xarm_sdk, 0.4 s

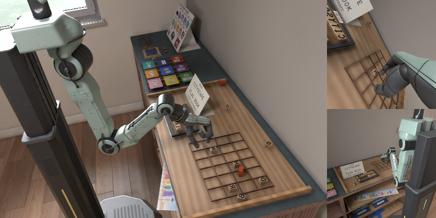R 525 -127 932, 10 -32 -94, 96 29 0, 21, tips 19 28 149, 20 84 150, 8 52 89, -13 49 79. Base. Camera 280 -1024 1802, 9 81 -58, 98 -19 -12
arm.set_servo_cartesian([524.8, -126.6, 932.4, 179.8, 19.5, 106.5])
arm.set_gripper_position(152)
arm.move_thumb(19.5, 28.3, 148.5)
arm.move_index(19.7, 83.9, 149.9)
arm.move_middle(7.9, 52.0, 89.4)
arm.move_ring(-13.5, 48.8, 79.2)
base.move(0.0, 0.0, 0.0)

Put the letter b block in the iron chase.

arm.set_servo_cartesian([548.5, -219.9, 931.0, 179.8, 12.6, 113.8])
arm.set_gripper_position(154)
arm.move_thumb(19.7, 28.1, 148.5)
arm.move_index(19.7, 83.4, 150.1)
arm.move_middle(7.8, 52.2, 89.0)
arm.move_ring(-13.5, 48.7, 78.9)
